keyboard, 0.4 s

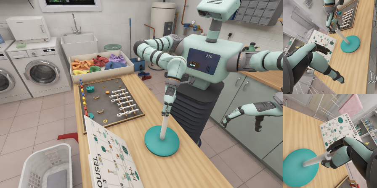R 128 423 435, -1 100 1, -42 1 -91, 31, tips 12 18 104, 18 61 106, 3 61 105. L 332 339 285, 0 100 -1, 97 0 -22, 81, tips 13 10 103, 18 -89 104, 3 -90 105. Base. Camera 647, 1 60 80, 100 -2 0

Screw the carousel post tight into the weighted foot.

R> w1 q48
